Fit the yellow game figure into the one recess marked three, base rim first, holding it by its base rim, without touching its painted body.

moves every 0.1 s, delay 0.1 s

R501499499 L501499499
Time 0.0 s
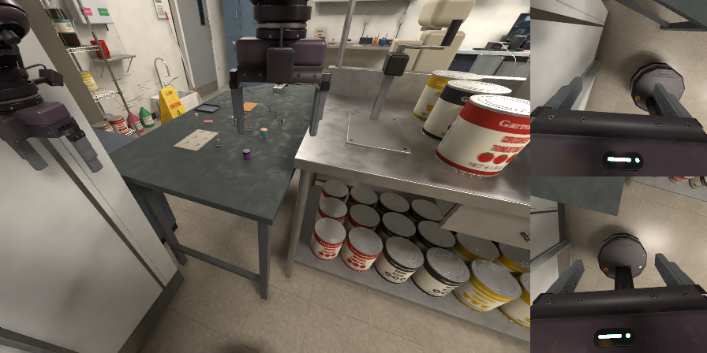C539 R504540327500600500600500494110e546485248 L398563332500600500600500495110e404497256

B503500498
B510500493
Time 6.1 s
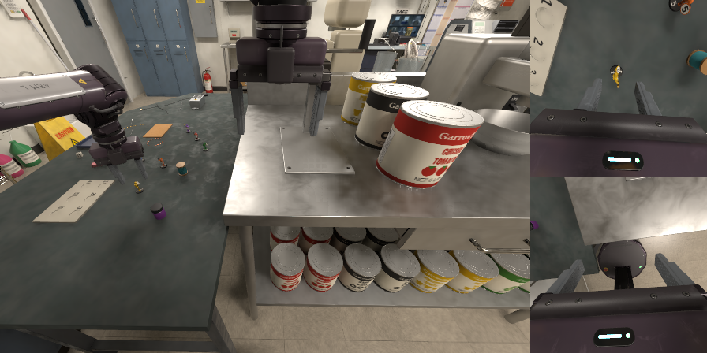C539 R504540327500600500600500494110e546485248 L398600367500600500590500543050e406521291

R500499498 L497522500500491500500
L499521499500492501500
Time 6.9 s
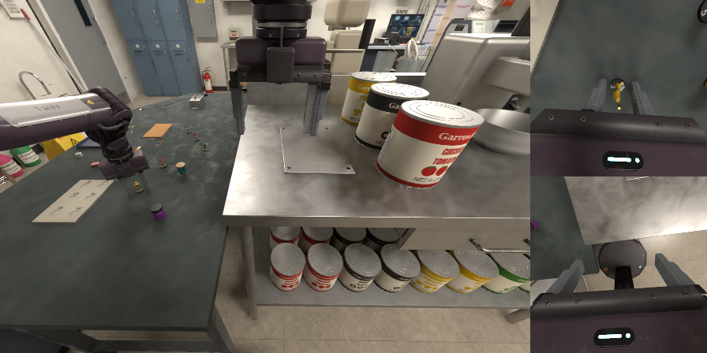C539 R504540327500600500600500495110e546485248 L396612367500600500584500554036e403527293

hold
L500500499
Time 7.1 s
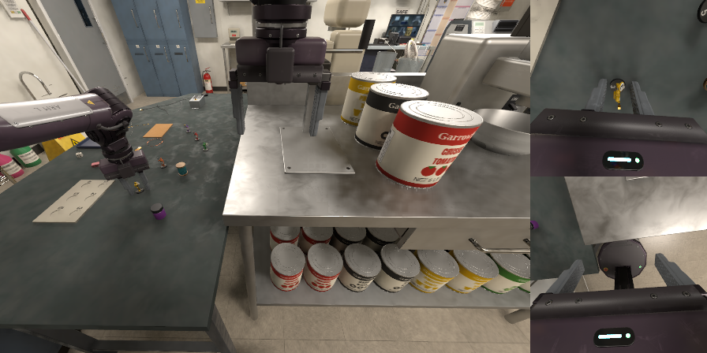C539 R504540327500600500600500495110e546485248 L396612367500600500584500554036e403527293

L500499499500500500497
L500498499
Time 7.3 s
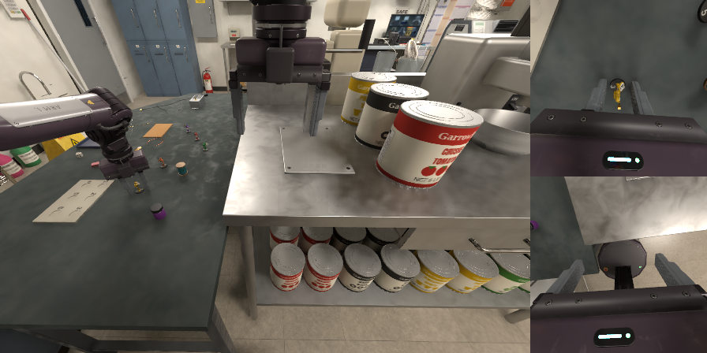C539 R504540327500600500600500495110e546485248 L396612367500600500584500554036e403527293

hold
hold
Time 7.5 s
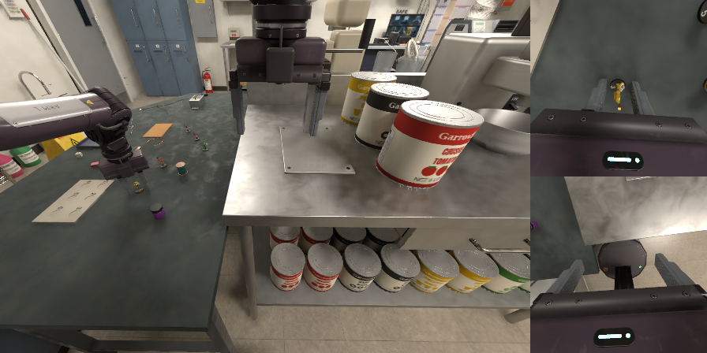C539 R504540327500600500600500495110e546485248 L396612367500600500584500554036e403527292

L501498498500500500497
hold
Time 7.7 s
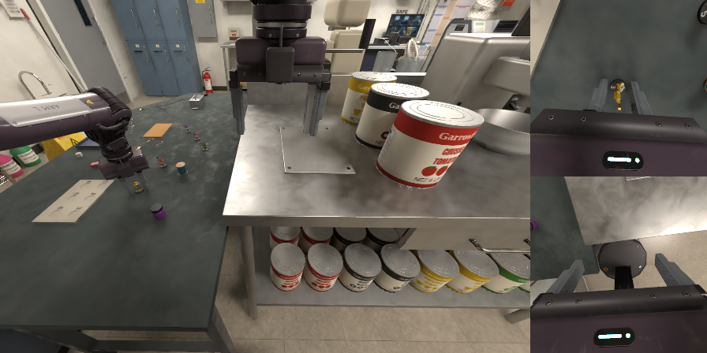C539 R504540327500600500600500495110e546485248 L396612367500600500584500554030e403527292

L501499499500500500497
hold
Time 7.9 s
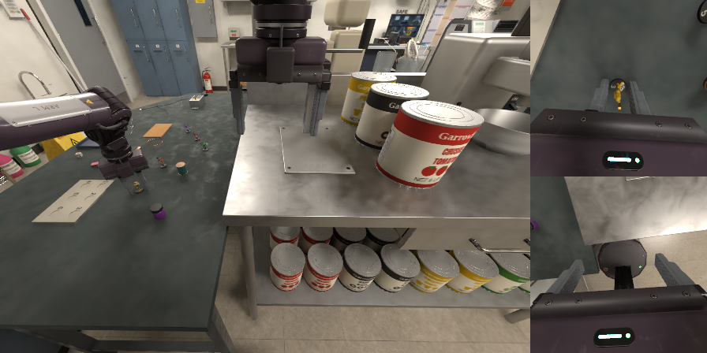C539 R504540327500600500600500495110e546485248 L396612367500600500584500554027e403527292

L501499498500500500497
hold
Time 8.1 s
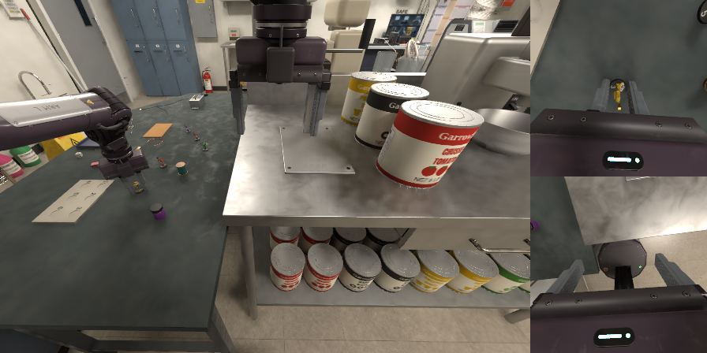C539 R504540327500600500600500495110e546485248 L396612367500600500584500554024e403527292

L501499499500500501497
L501499499
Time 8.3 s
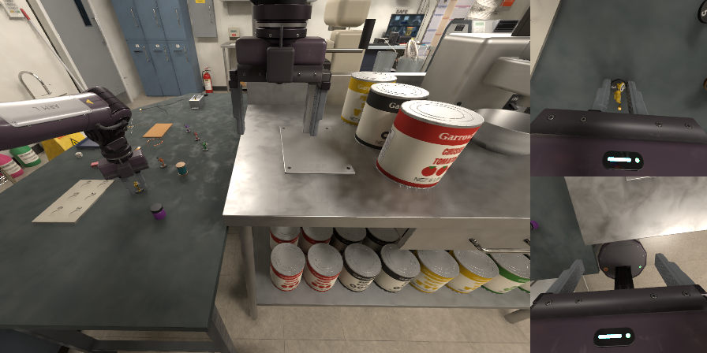C539 R504540327500600500600500495110e546485248 L396612367500600500584500554024e403527292

hold
L501497499
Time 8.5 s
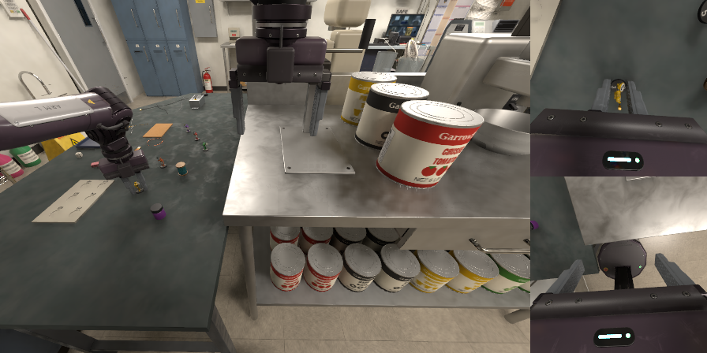C539 R504540327500600500600500495110e546485248 L396612367500600500584501554024e404527292

L501494499
L501490499
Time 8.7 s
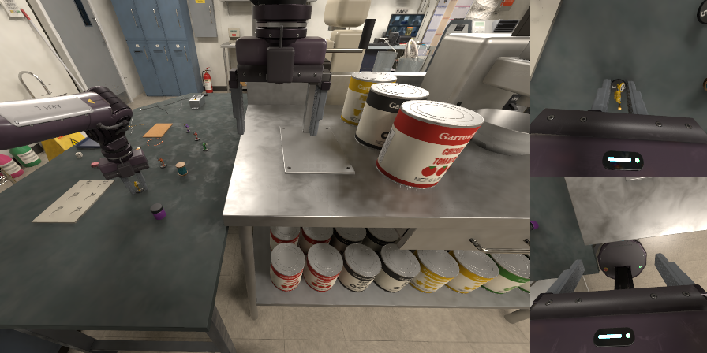C539 R504540327500600500600500495110e546485248 L396611367500600500584501554024e404527292

L501488498
L501491498
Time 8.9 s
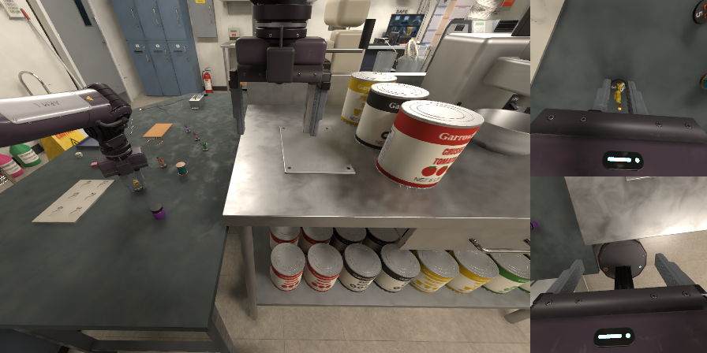C539 R504540327500600500600500495110e546485248 L396609367500600500584501554024e404526292

hold
hold
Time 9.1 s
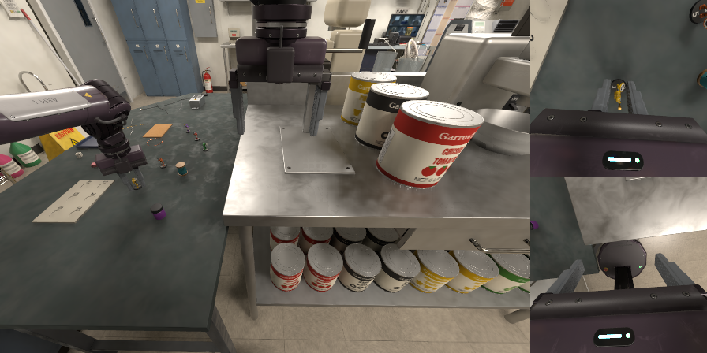C539 R504540327500600500600500495110e546485248 L396608367500600500584501554024e405525292

hold
hold
L498489497500499500500
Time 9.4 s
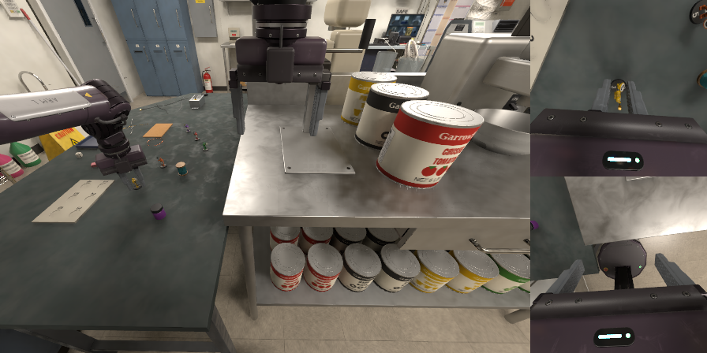C539 R504540327500600500600500495110e546485248 L396608367500600500584501554024e405525292

L493479494501498500500
L485474487501497500500
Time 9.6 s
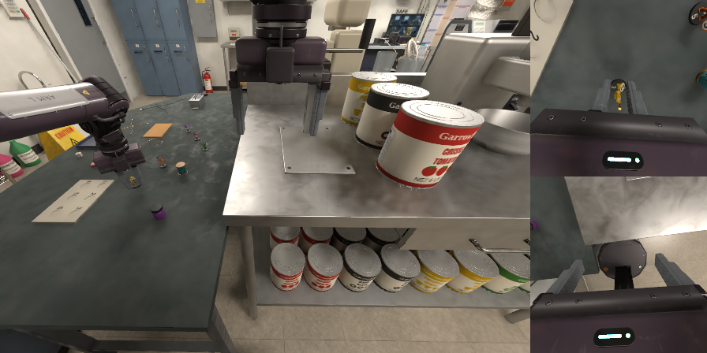C539 R504540327500600500600500495110e546485247 L395603366500600500584500555024e404523290

L474474480500497500500e497485488
L465478476500497500500
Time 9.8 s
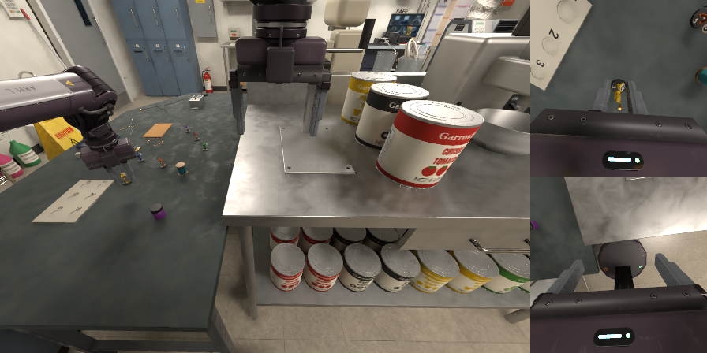C539 R504540327500600500600500495110e546485248 L389598362500600500582500557024e403519287

L460485472500496500500
L457493470499496500500e488495483
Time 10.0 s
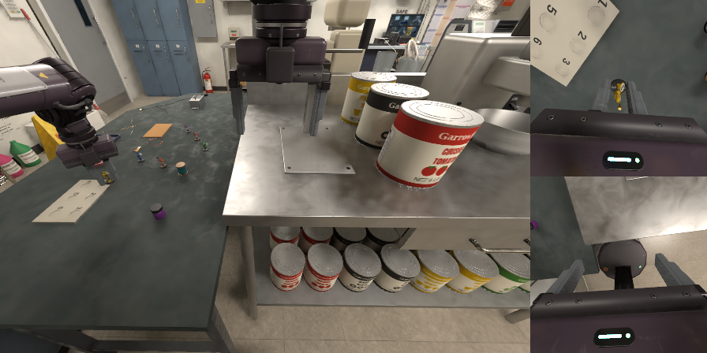C539 R504540327500600500600500494110e546485248 L380595357500600501581500559024e399518282

L457498470499496500500e488497484
L465501475500497500500e487502487
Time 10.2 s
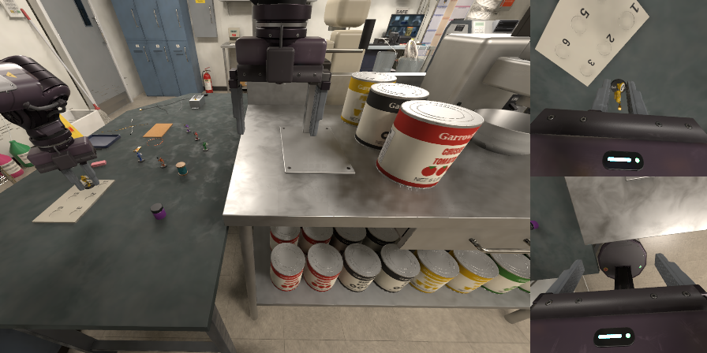C539 R504540327500600500600500495110e547485248 L370594350500600500579500562024e396517278

L473504480500498500500e489505491
L482505486500498501500e493505496
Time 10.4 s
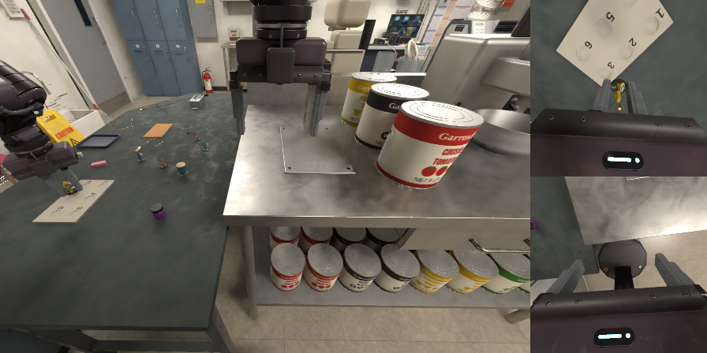C539 R504540327500600500600500495110e547485248 L364596346501600500578499563024e393517275

L489504492e497504499
L496501496
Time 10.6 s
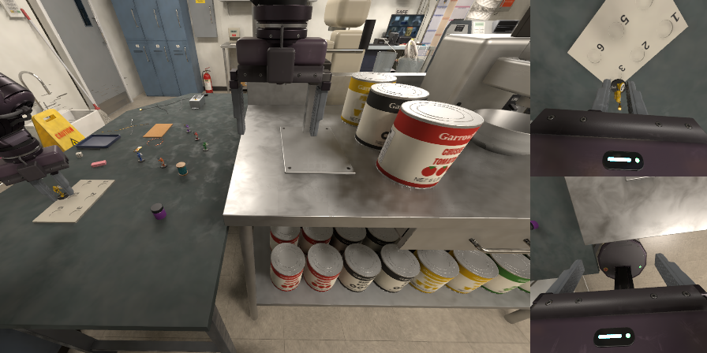C539 R504540327500600500600500494110e547485248 L361597344500600500577500564024e392518274

L500499498
hold
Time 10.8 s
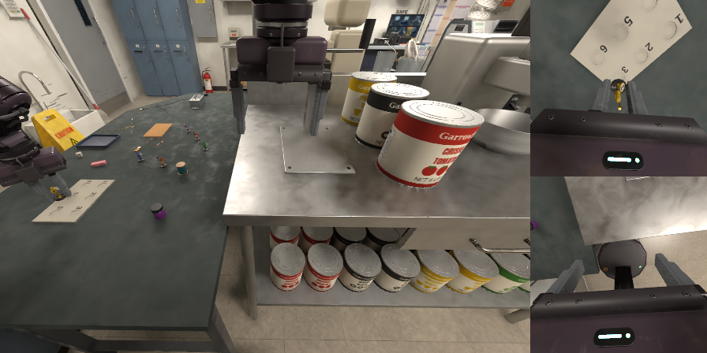C539 R504540327500600500600500494110e547485248 L361597344500600500577500564024e392518274

hold
L503510496
L506520493
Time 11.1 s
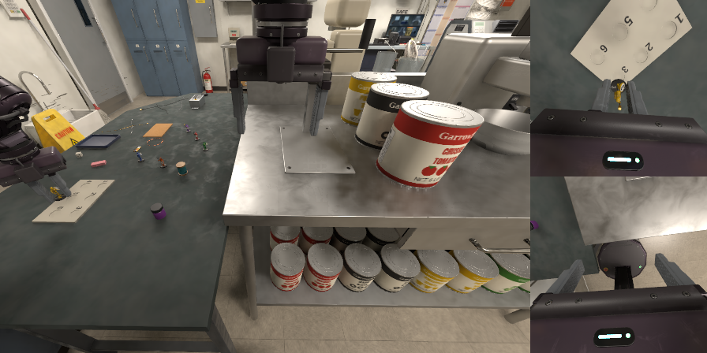C539 R504540327500600500600500495110e547485248 L361597344500600500577500564024e391518273

L505524494
L504522497
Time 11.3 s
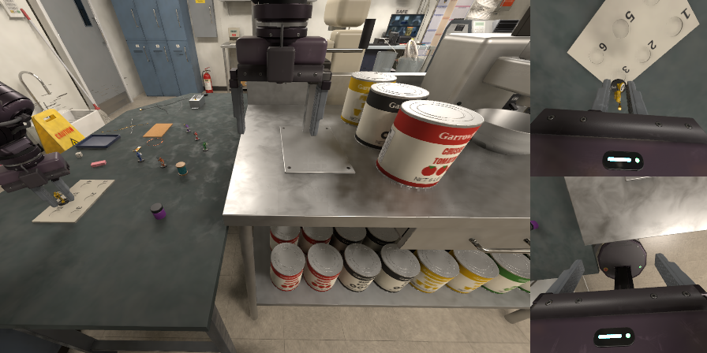C539 R504540327500600500600500495110e546485248 L361601343500600500577500564024e389519272

L502516498
L501509498
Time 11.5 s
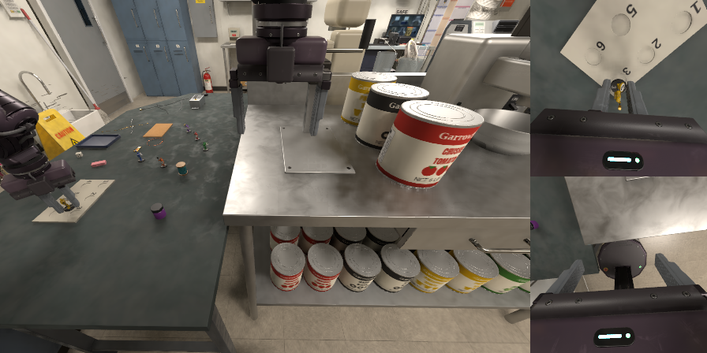C539 R504540327500600500600500495110e547485248 L362607342500600500577500564024e388521272

L501504498
hold
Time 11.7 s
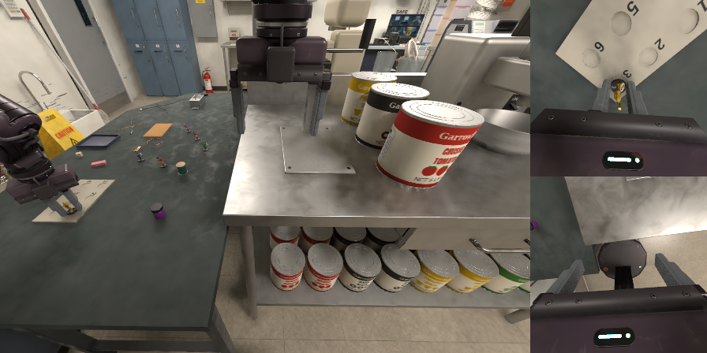C539 R504540327500600500600500495110e547485248 L362609342500600500577500564024e387522271

L501500499
hold
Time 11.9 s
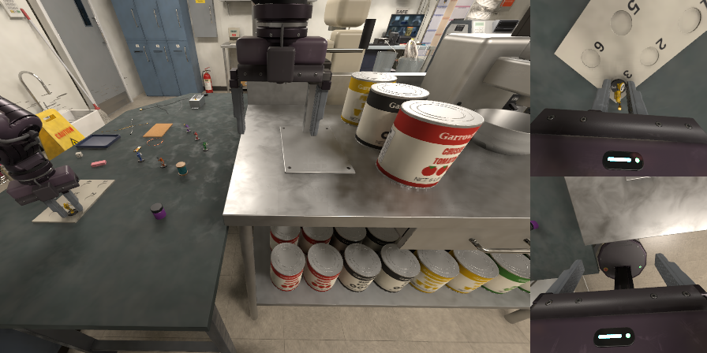C539 R504540327500600500600500495110e547485248 L362610342500600500577500564024e387523271

hold
hold
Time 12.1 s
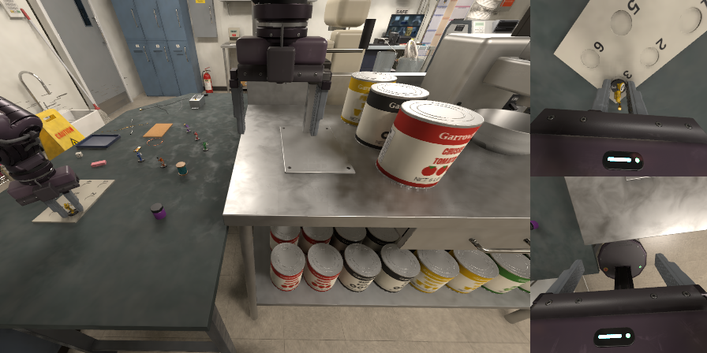C539 R504540327500600500600500495110e547485248 L362610342500600500577500564024e387523271

L501499499
L501500499
L501501499
